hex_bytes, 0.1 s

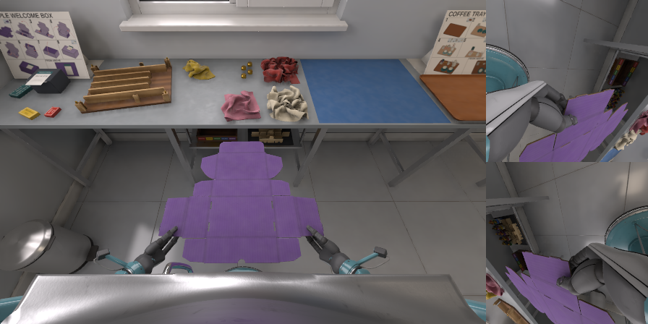R 213 646 167, -62 -8 78, 0 100 10, 0, tips 18 41 124, 22 53 125, 6 51 124. L -219 646 164, 61 -8 79, 0 -99 -10, 0, tips 18 -41 124, 23 -53 124, 6 -52 125. Base. Head 0 56. Camera 1426, 0 83 56, 100 0 0

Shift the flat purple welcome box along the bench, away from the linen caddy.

7FD800803800800800FFF8008008008008008007F981180B7FA800804800800800FFF800800800800800800800800800800800800800800
